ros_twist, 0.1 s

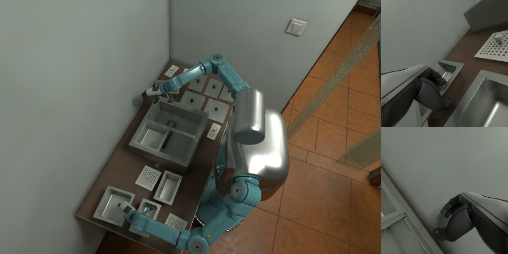R 580 -335 207, 21 0 -98, 98 0 21, 39, tips 15 20 124, 21 74 126, 4 74 125. L 591 284 51, 12 -7 -99, -85 50 -14, 26, tips 15 -27 125, 21 -67 125, 4 -67 125. Base. Camera 322 548 1426, -1 -52 -86, -99 -11 7

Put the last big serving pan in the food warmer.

right_twist: {linear: {x: 0.000, y: 0.000, z: 0.000}, angular: {x: 0.00, y: 0.00, z: 0.00}}
right_gripper: {position: 0.039}
right_thumb: {thumb_x: 0.000, thumb_y: 0.000, thumb_z: 0.000}
right_index: {index_x: 0.000, index_y: 0.000, index_z: 0.000}
right_middle: {middle_x: 0.000, middle_y: 0.000, middle_z: 0.000}
left_twist: {linear: {x: 0.000, y: 0.000, z: 0.000}, angular: {x: 0.00, y: 0.00, z: 0.00}}
left_gripper: {position: 0.000}
left_thumb: {thumb_x: 0.040, thumb_y: -0.150, thumb_z: -0.090}
left_index: {index_x: 0.000, index_y: 0.080, index_z: -0.060}
left_middle: {middle_x: 0.010, middle_y: 0.060, middle_z: -0.080}
cmd_vel: {linear: {x: 0.000, y: 0.000}, angular: {z: 0.00}}
